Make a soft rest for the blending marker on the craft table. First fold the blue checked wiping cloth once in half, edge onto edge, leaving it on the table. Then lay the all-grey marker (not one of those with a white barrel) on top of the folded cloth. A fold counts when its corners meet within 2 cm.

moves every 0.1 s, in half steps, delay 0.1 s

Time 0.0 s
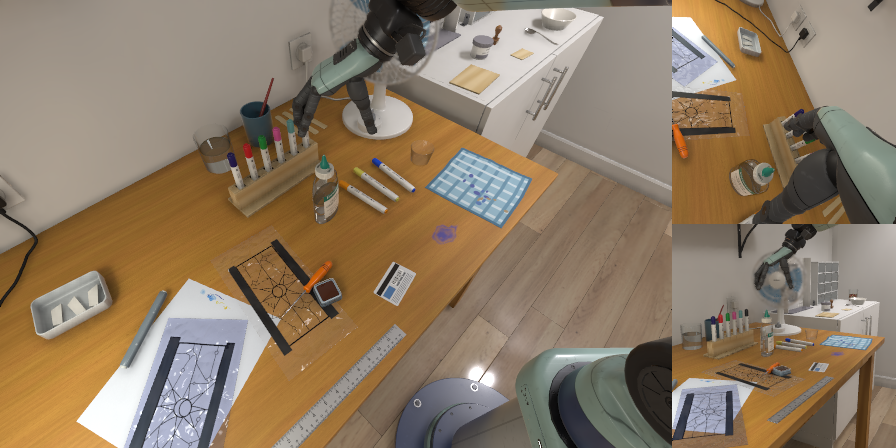C553 R497589368500600500400500499096t515488623i521606624m504606625r487607622l472604602e589511306

hold
Rm500498500
Ri498500500m500481499r500489501l500498501
Ri496500500m500456485r500458494l502476507
Ri495500500m502446462r502437467l506446496
Rm502461457r503451448l507440467
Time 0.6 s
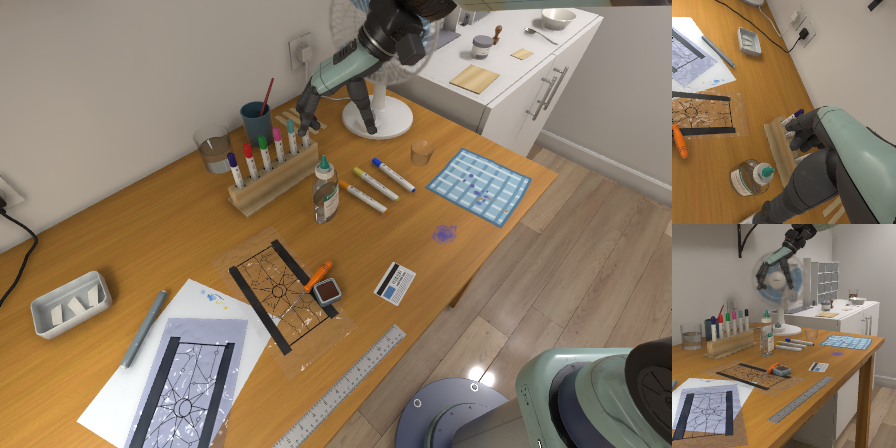C553 R497589368500600500400500499085t515488623i518605624m504570616r487574619l473587608e589511306

Ri498500500m502484471l505464455
Rl501491466
Rm500499494l500501485
Rt500501500i500499500m500500495r500501495
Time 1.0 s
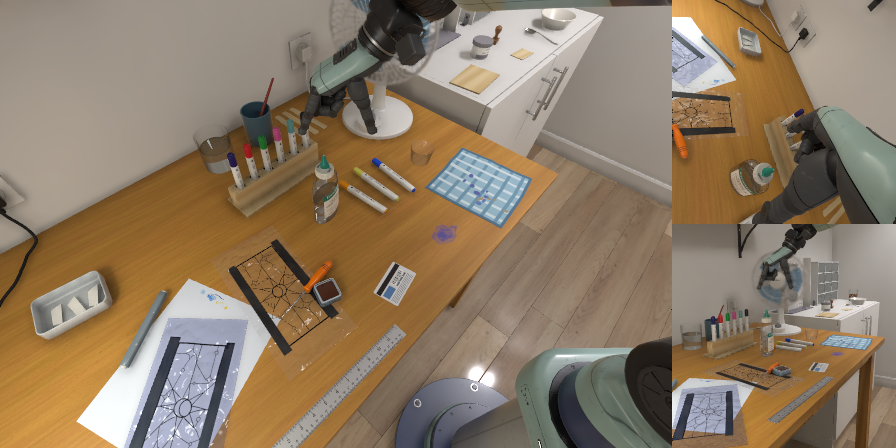C553 R497589368500600500400500499072t515488623i515605624m506543579r490539571l479538563e589511306

R507504502500510500500t500512501i500489501
R519508503500524500500t500515501i500487501
R533514506500538500500t500513498i500485494
R544520510500544500500t500511492i500486486
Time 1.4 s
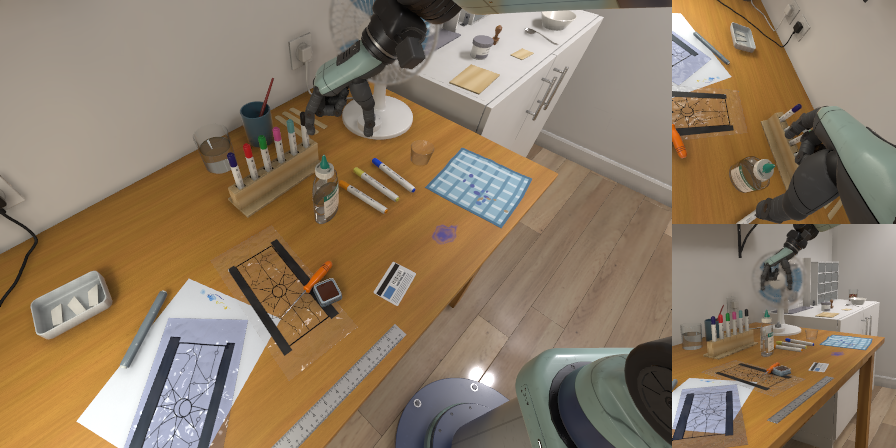C553 R499590368500600500400500508053t515501624i515593625m506543574r490540566l479539560e589510305

R550524512500546500500t501512484i501488484
R555526513500546500500t501510486i501490490
R556526510500546500500t500511490i501490496
R556526510500546500500t501511496i501490499
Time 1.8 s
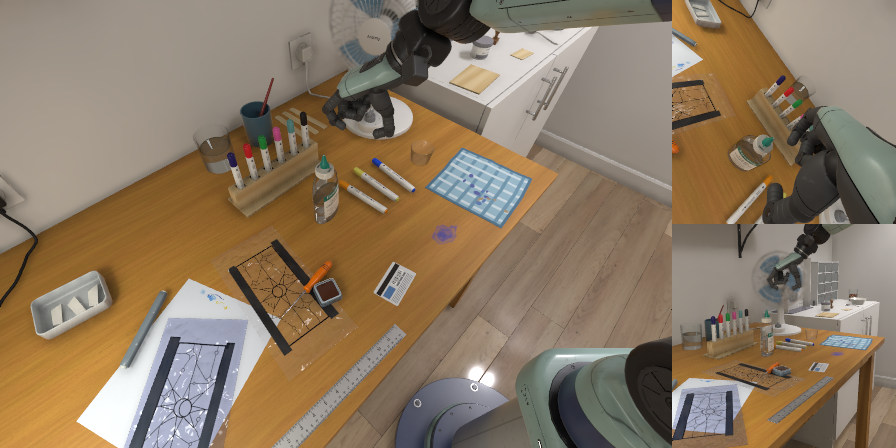C553 R508594370500600500406500535029t516516609i516575608m506543574r490540566l479539560e591507297

R556528510500546500500t501511499i501495500
R555528513502546500500t501506500
R555528513501546498500t500499499i501496498m500500499r500500499l500501499
R554528511500544498500t500498500i500497500m500500501r500501500
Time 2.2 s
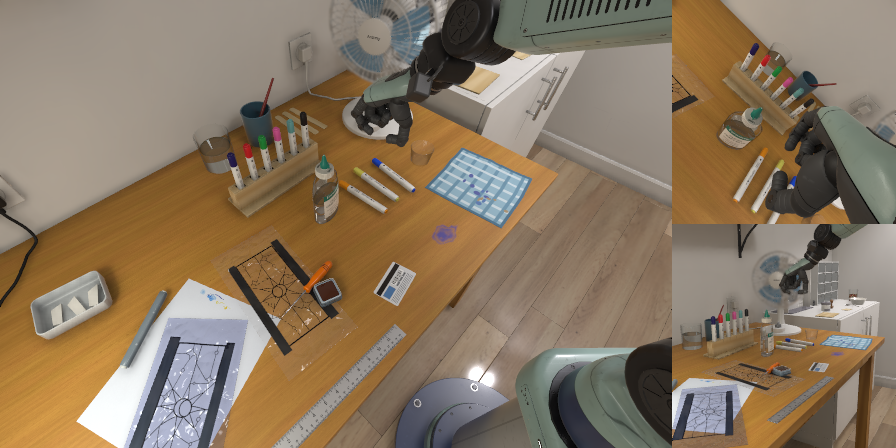C553 R517599372499600500420500560014t517527607i517568608m506543574r490540566l479539560e592505290

R554528511500544498500t500501500m500500501
R554530511500546500500t500503501
R552530511502546500500t500505499i501495498m500500499r500500499
R555530513500546500500t501509496i502490495m500500497r500500497l500500497
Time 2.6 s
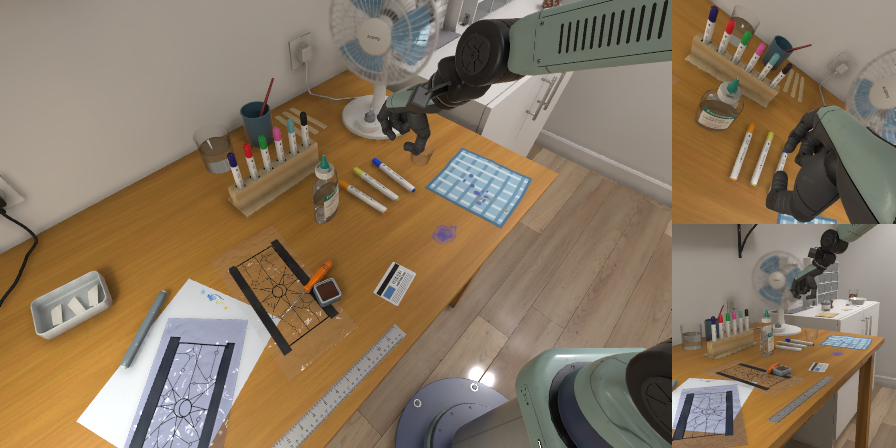C553 R527604374500600500440500580013t517527607i518566608m506543575r490541566l478539559e591504285

R555530513500546500500t500500499i500501500m500501500r500499500l501500500
R555532513500546500500t500497501i499505502m500500501
R552532511502546500500l500500502
R552534511500546498500
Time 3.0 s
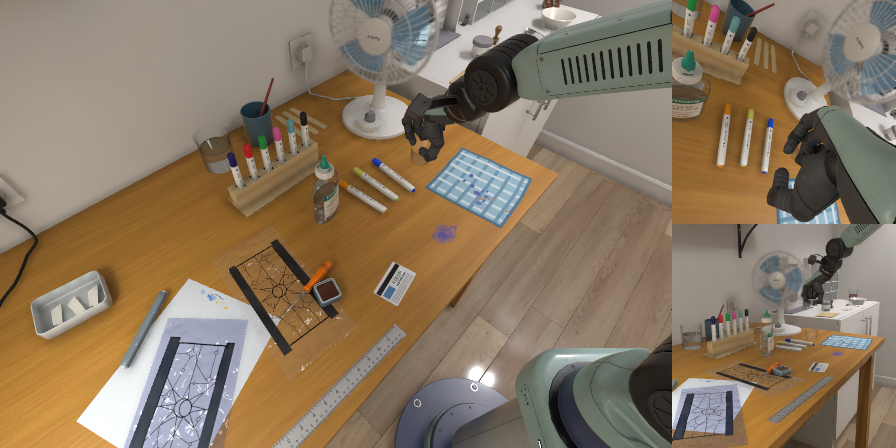C553 R537610377499600500464500593010t518529606i518565607m506544574r490540566l479539559e588504283

R552532511500546500500
R552532511500546500500
R552534511500546500500
R550534512500546498500
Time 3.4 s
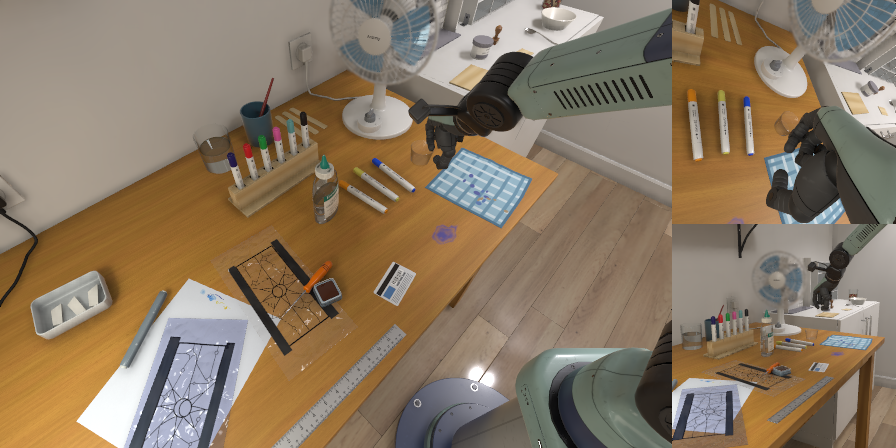C553 R546616379499600500491500600012t518528606i518566608m506543574r490540566l478539560e583505282

R550536512500546498500e461510516
R550536510500546500500
R550536512500546500500
R550536510500546500500
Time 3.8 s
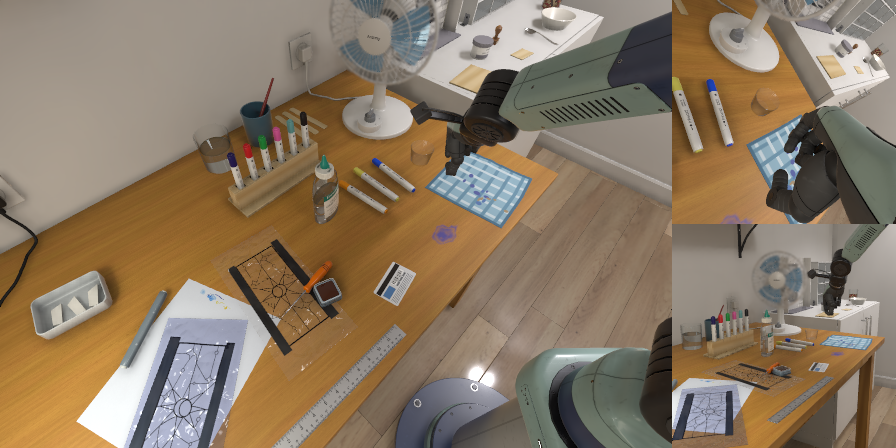C553 R555622381500600500519500598012t518528606i518566608m506543574r490540566l478539560e577506285

R546536511500546500500
R544534510500546500500
R537530509500546500500
R533526506500546498500
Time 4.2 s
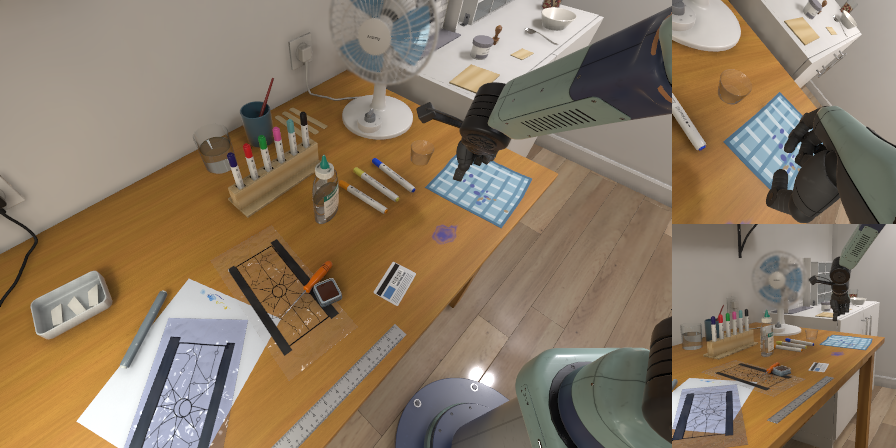C553 R563628382499600500546500589012t518528606i518566608m506543574r490540566l478539560e568509289

R522518505500536498500
hold
hold
hold
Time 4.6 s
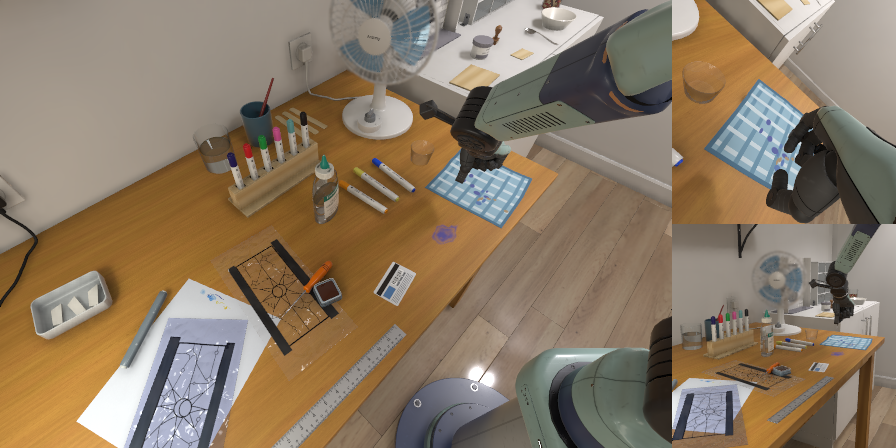C553 R567631383500600500563500578012t518528606i518566608m506543574r490540566l478539560e562513292

R496528507500502500500
R489556515
R487588522500504500500
R487596522
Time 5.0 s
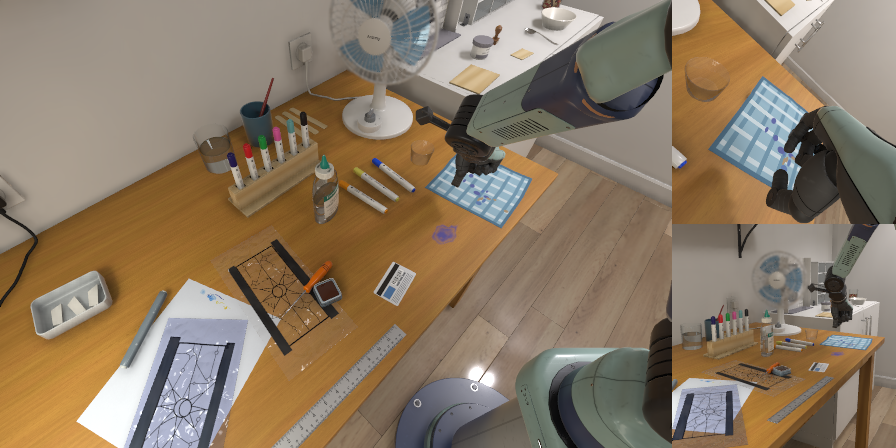C553 R566637385500600500563500577012t518528606i518566608m506543574r490540566l478539560e559515295

R490592517e435560554
R493578512502502500500e449554544
R498556507e464540530
R499540502e474528519
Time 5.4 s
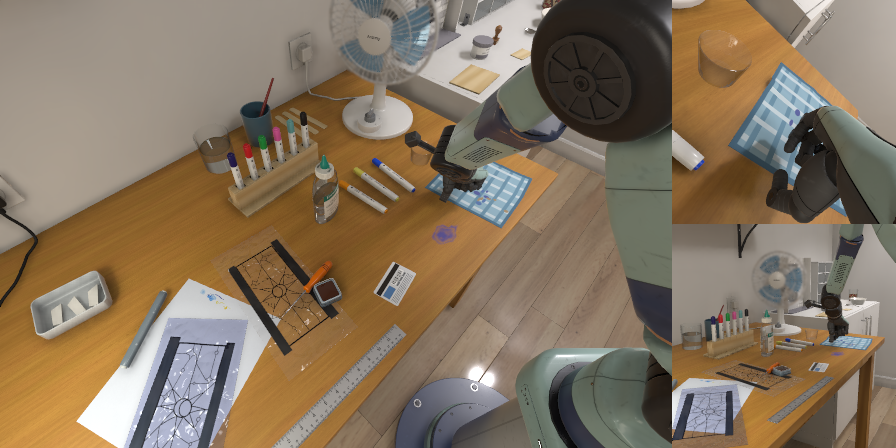C553 R564653388500600500565500576012t518528606i518566608m506543574r490540566l478539560e547525304

R500520500e485516508
Re495506503
hold
R500500500
hold
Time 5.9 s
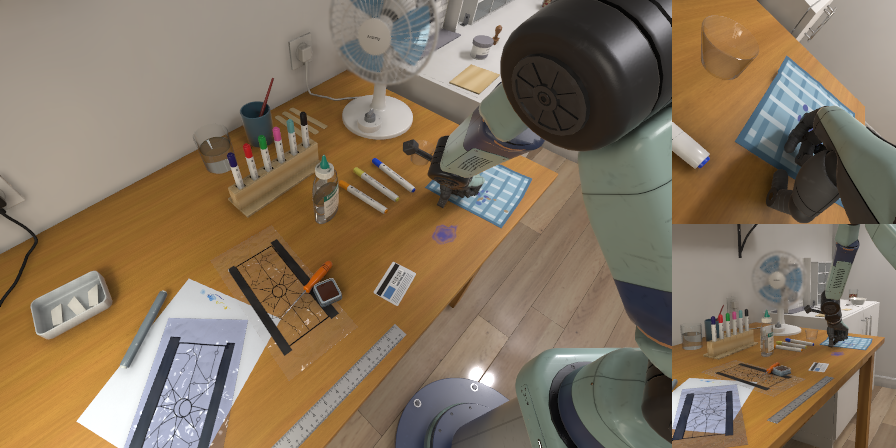C553 R564656388500600500565499576012t518528606i518565607m506543574r490540566l478539560e544529306

hold
R500502500
R500504500
hold
Ri499500501
hold
R500504500
Ri499501501
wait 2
R500504498498500500500t500505500i500496501
hold
Ri500496501
Rt500502500i501496501
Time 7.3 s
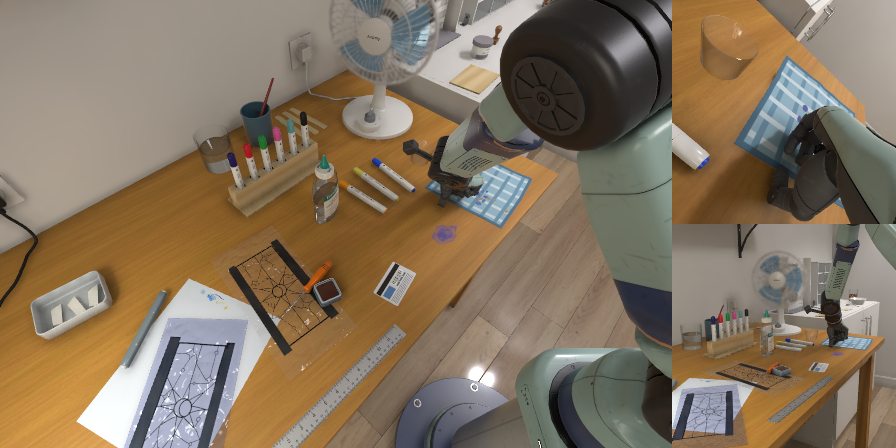C553 R564656388500600500565500576007t518532606i518562607m506543574r490540566l478539560e544529307

Ri501496501
Rt500502500i500496501
Rt500503500i500496501
Rt500503500i500496501
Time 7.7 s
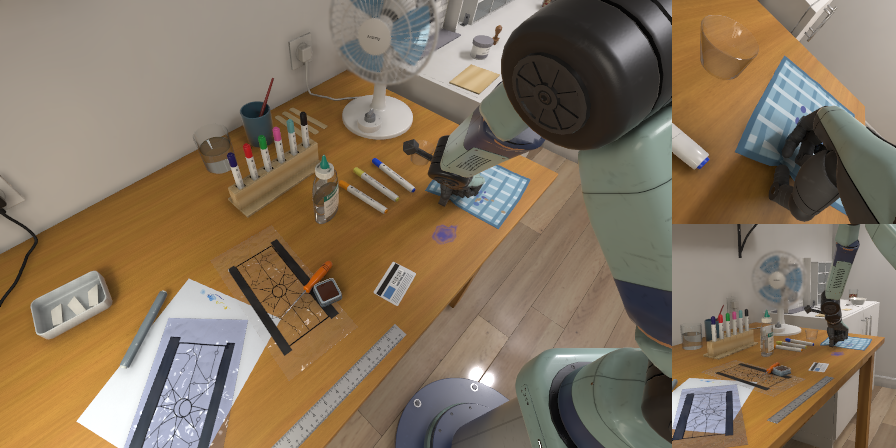C553 R564656388500600500565500576002t518534606i519557607m506543574r490540566l478539560e544529307

Rt500503500i500496501
Rt500503500i500496501
Rt500503500i500496500
Rt500504500i500501501
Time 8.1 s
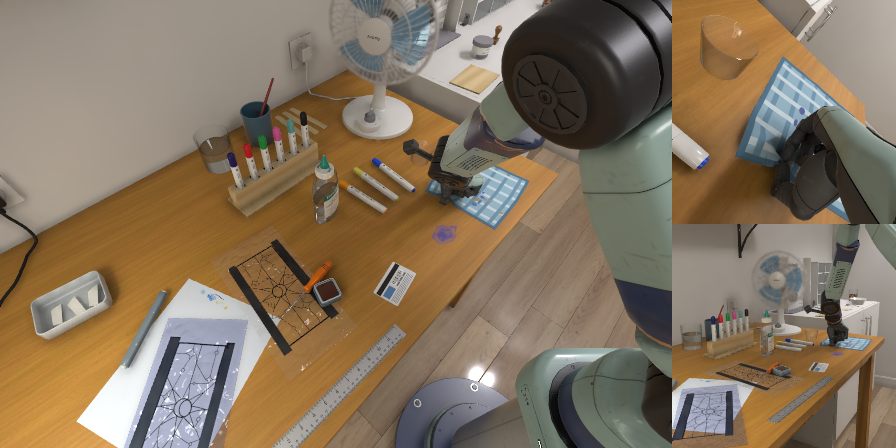C553 R564656388500600500565500576000t518537607i519553607m506543574r490540566l478539560e544529307

Rt500505499
Rt500505499
Rt501501499i500499500
Rt501503498i500497499m500500499r500501499l501500499
Rt502505497i501495498m500500497r500500497l501500497
hold
R503490505493500506500m500500497r500500497l500500497
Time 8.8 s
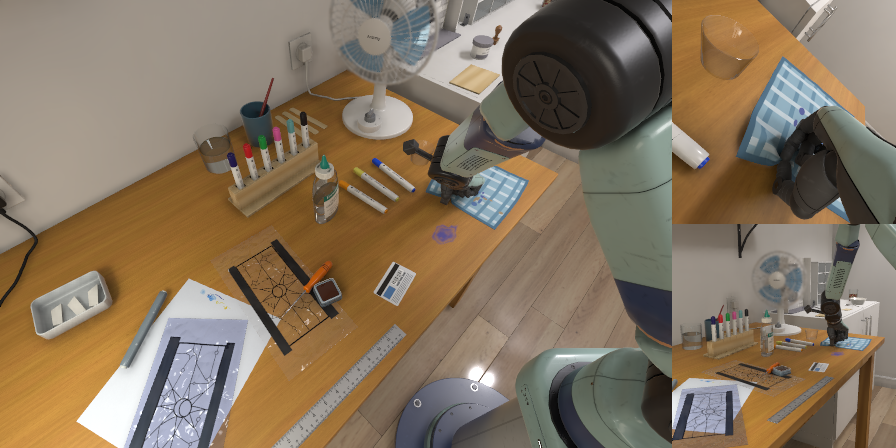C553 R564656388500600500565500576000t517539606i519553607m506543573r490540565l479540558e544529307

R512462515481500515500m500500497r500500497
R524440531471500524500m500500497r500500497l500500498
R534434543466500529500m500500497r500500497l501501498
R540446552466500529500m500500497r500500497l501501498
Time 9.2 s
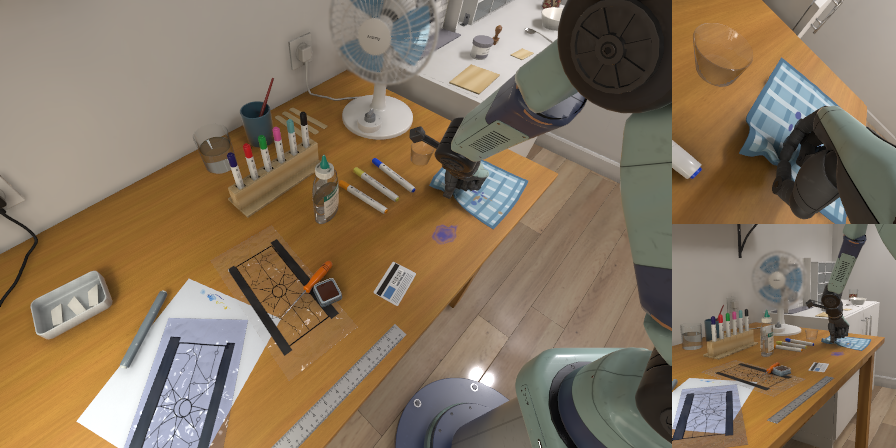C553 R566652390493599491565511575000t517539606i520552607m506543569r490540561l479540555e558523312

R546460560467500531500m500500497r500501497l500501498
R549474564467500531500m500500497l500500498
R554486567465500532500l500501498
R554496567465498532500m500501498r499501499
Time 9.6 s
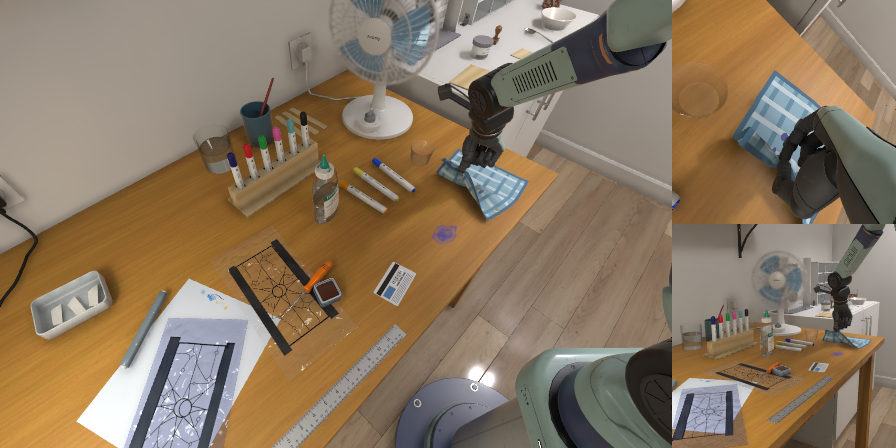C553 R573643399476593471560537570000t517539606i520552607m506544565r491540557l479541552e582521322

R554504567465498532500l500501499
R551510563470500528500m500501499r499502499
R548514558475500523500
R539518550483500515500
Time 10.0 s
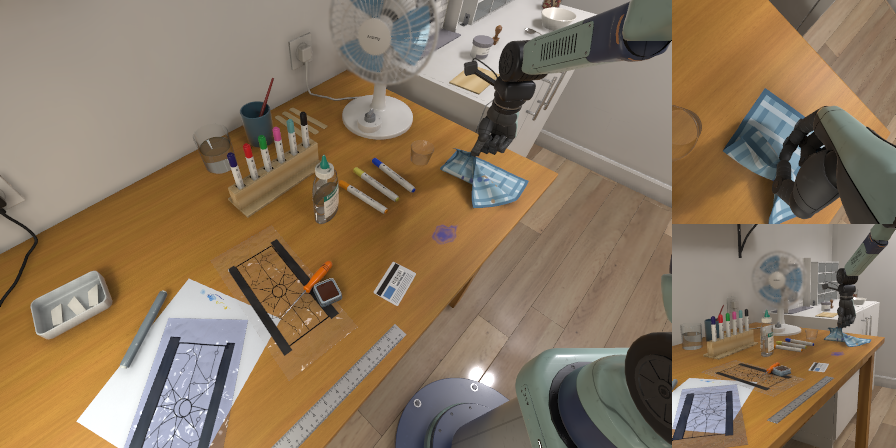C553 R581643410460578453551562560000t517539606i520552607m506545563r490542556l478542551e597531337

R531524542
R521522528
hold
hold
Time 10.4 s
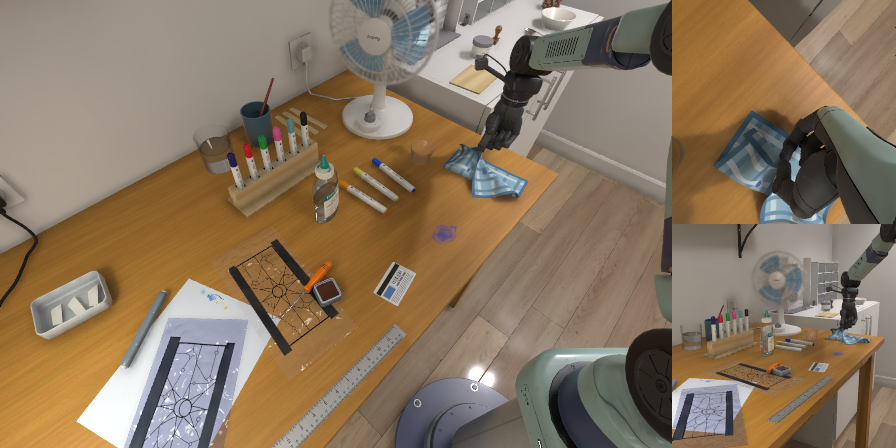C553 R587646418455572447546570555000t517539606i520552607m506545563r490542556l478542551e602541345

R500500502
hold
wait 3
Rt500502500i499499500m500500501r500500501l500500501
R500498500503500497500t499490508i497512508m500499505r500500503
